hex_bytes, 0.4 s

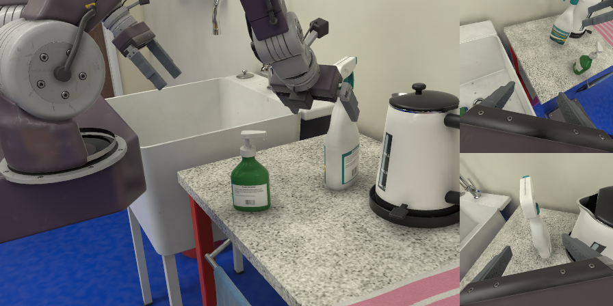R 159 297 927, 37 66 65, 86 4 -52, 110. L -172 264 1174, 58 81 -13, -24 2 -97, 94. Camera 488, -3 37 93, 100 8 0

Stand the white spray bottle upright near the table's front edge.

8008018008008008000008047F97F3800800800259
